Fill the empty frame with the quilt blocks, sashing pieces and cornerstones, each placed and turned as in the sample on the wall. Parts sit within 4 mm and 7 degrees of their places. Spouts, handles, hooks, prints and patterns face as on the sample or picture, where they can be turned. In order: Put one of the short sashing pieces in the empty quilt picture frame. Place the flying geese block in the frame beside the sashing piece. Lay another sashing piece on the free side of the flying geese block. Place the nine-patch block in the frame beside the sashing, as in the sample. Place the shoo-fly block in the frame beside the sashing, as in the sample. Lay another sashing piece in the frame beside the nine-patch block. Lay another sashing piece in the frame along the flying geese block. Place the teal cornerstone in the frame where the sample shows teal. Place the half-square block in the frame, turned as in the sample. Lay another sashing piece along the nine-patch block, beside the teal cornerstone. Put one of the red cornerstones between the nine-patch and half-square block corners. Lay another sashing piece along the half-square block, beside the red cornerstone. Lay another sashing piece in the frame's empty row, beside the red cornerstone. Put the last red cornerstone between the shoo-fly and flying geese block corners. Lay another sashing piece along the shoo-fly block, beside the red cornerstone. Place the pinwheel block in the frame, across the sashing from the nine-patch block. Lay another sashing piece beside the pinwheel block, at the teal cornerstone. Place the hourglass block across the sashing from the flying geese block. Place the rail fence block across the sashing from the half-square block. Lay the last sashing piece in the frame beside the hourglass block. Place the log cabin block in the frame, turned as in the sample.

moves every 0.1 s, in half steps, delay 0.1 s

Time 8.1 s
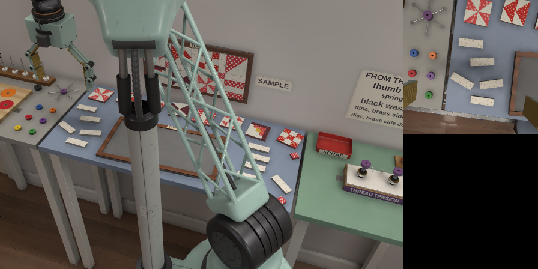C542 R394694526500600500595500469176e465553450

R481500487
R483500489
R485500489
R490500493
R494500496
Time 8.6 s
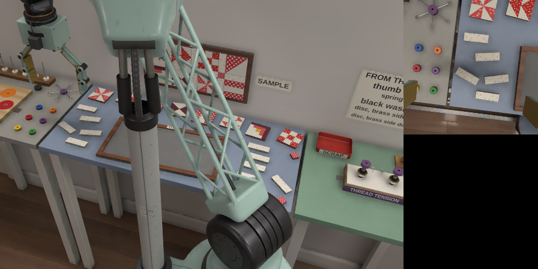C542 R390694523500600500595500469176e462553448

R496500498
hold
hold
hold
R500510502500490500460
R500524502500478500460
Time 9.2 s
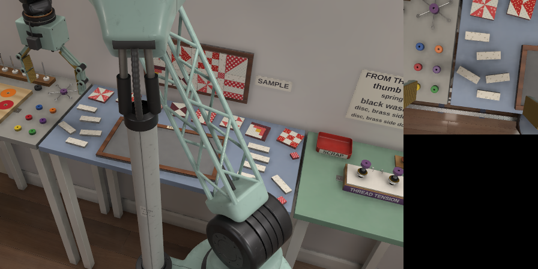C542 R389694522500600500595500469176e462553448

R498546504500458500460
R498562504500440500460
R496572504500430500460
R498570504500430500460
R498570504502430500460
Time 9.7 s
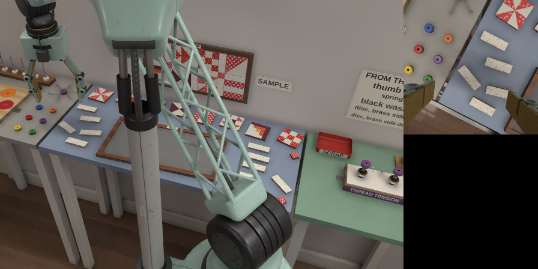C542 R388706523500600500599500511121e458558452

R498570506502432502460
R496568504500434502460
R498560504500440500460
R498544502502456500473
R500526502502472502500
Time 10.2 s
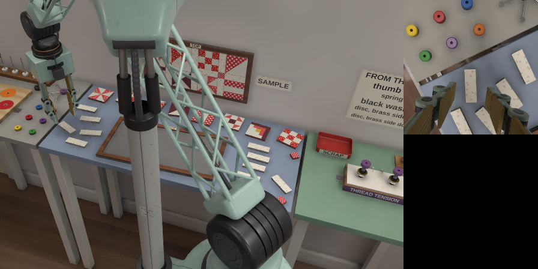C542 R388724524501600499574500567049e452566459

R500510500502486502500
R500504500500496500500
hold
hold
R500518500
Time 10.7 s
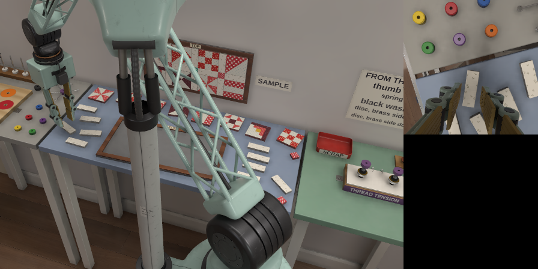C542 R388728524500600500565500576037e451568460

R500538500
R500542500
R500526500
R500510500
R500504500500500500483
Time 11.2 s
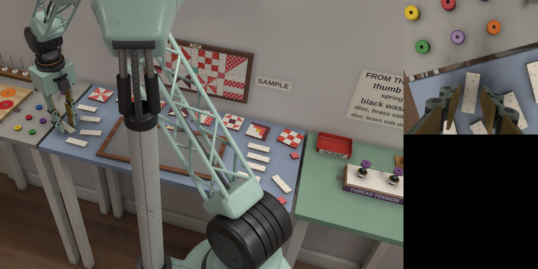C542 R387735524501600500565500576037e449571462

hold
R500500500
hold
hold
hold
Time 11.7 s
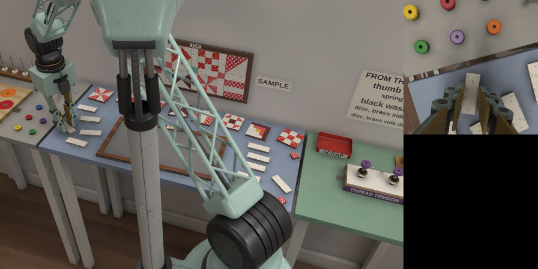C542 R387735524501600500565500576024e449572462

R500498500
R500488500500500500495
R502476500500502502500
R514464499500508500500
R530462498500514500500
R560466498500528500500
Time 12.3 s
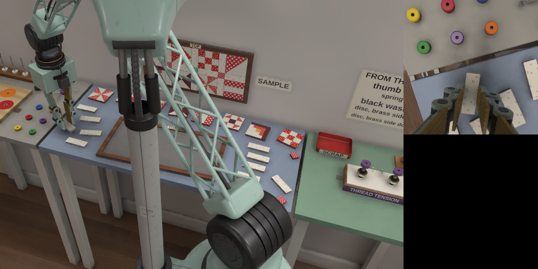C542 R389731524500600500567500575024e451569461

R586472498500540500500
R599476494498544500500
R599478494498546498500
R599486494498546496500
R601490494498546496500
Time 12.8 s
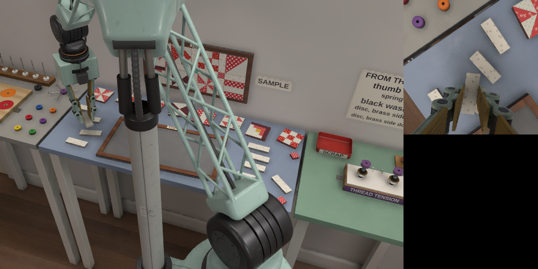C542 R410723523498600501588501548024e466557457

R600494496498546496500
R598496496498546496500
R599500494498546496500
R599506494498546496500
R594508496498544496500
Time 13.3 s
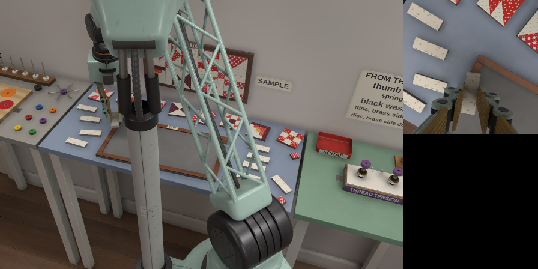C542 R436722522499600500600501507024e480549456

R586512498500540496500
R564516498500530496500
R540518499500518496500
R516512499
R504504500500502498500
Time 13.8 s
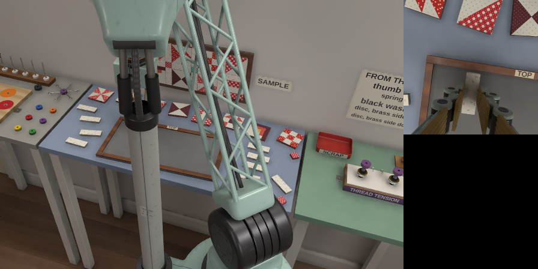C542 R455725521499600500597501476024e490547457

hold
R500500500
R500504500
R500518500
R498532500
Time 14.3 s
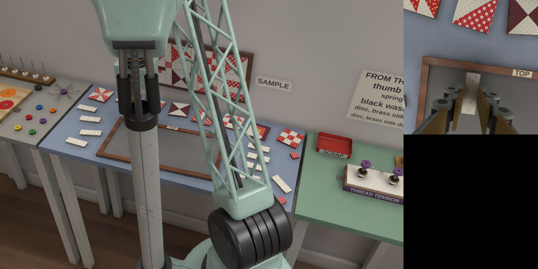C542 R456726521500600500597500475024e489547458

R498534500
R500524500
R500514500
R500508500500500500510
R500504500500500500506
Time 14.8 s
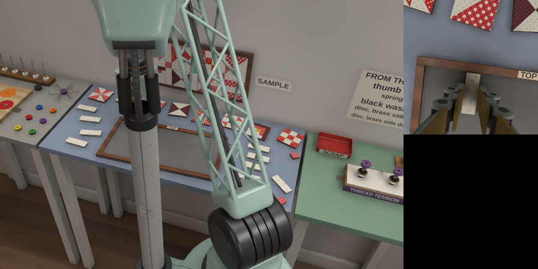C542 R456733521500600500597500475024e487551462

hold
hold
R500498500
R500488500
R500476502500500500540
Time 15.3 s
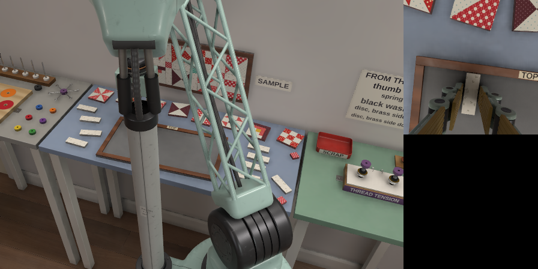C542 R456733521500600500597500475030e487551462

R495466512500502500540
R486464529500504500540
R474470558498506500540
R463478584498508500536
R456486595500510500500
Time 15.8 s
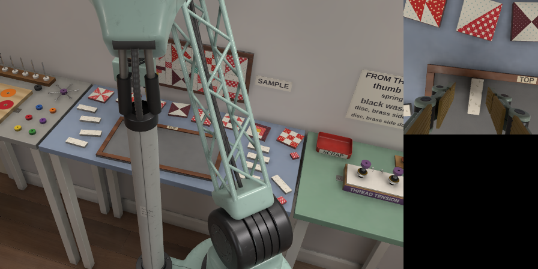C542 R453725527500600500596500472066e488549461

R456490595502510500500
R458498597502510500500
R458504597502510500500
R458510591504510502500
R461516584504510502500
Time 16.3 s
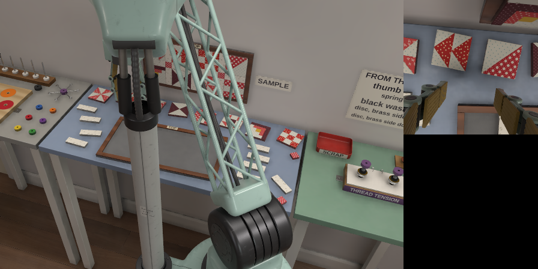C542 R442723552501600498593498464088e482561474

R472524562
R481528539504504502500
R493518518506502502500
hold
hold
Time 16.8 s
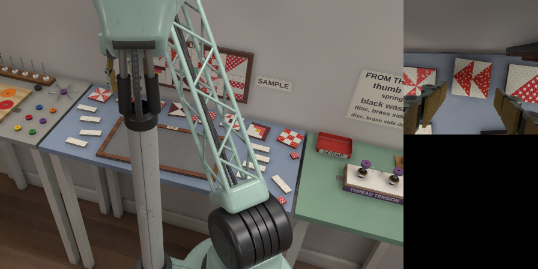C542 R435728566501600498591499459088e478572484

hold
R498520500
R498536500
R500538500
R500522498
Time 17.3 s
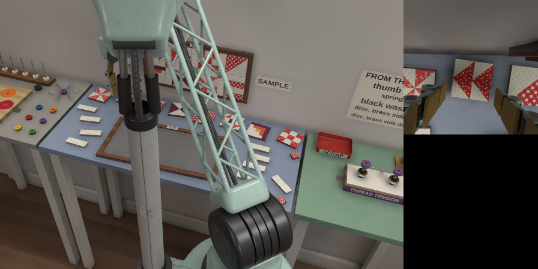C542 R435732566500600500591500459088e477573484

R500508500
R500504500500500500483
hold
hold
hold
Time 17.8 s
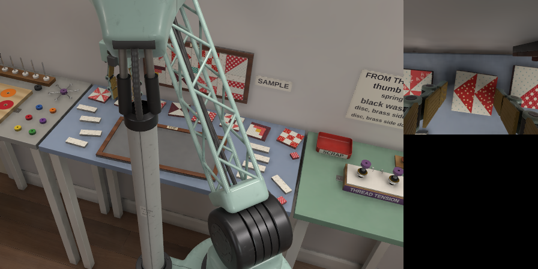C542 R435734566501600500591499459083e477575486

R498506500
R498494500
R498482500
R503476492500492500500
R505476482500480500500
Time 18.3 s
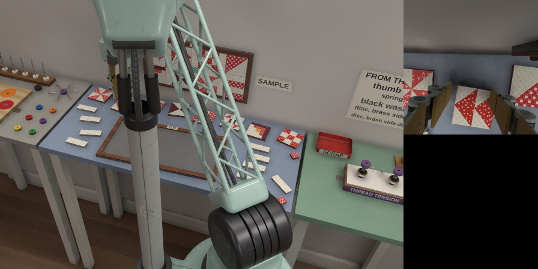C542 R435732566500600500591500459071e477573485

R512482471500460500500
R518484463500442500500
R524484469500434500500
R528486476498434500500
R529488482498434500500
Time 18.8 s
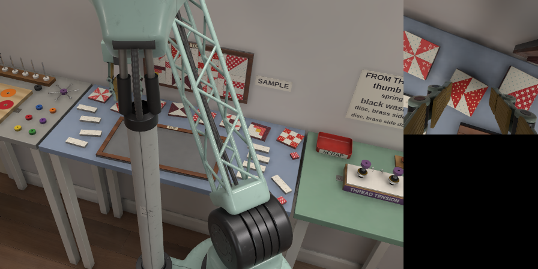C542 R439727559500600501600500498071e480566479

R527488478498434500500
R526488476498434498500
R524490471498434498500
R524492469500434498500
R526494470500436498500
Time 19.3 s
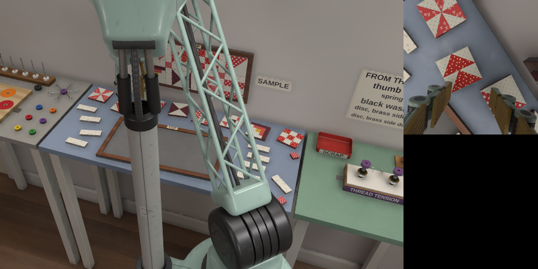C542 R446724553500600500583500556071e485560474

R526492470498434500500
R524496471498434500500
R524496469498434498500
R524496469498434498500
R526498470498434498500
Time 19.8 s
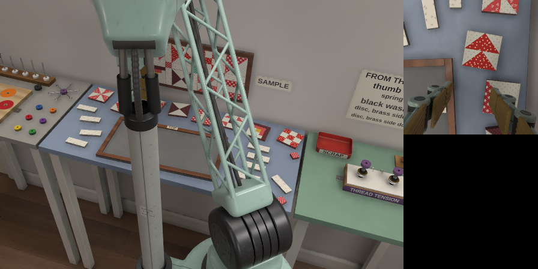C542 R452723545499600501536499593071e489555469

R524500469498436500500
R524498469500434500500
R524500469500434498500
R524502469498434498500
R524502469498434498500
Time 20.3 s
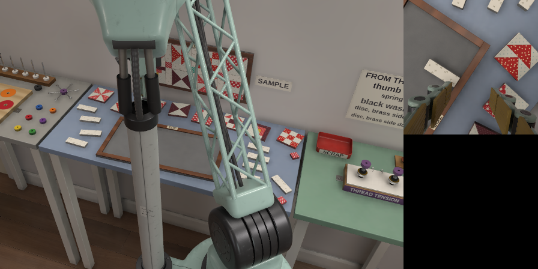C542 R459722537499600501476499597071e493550464

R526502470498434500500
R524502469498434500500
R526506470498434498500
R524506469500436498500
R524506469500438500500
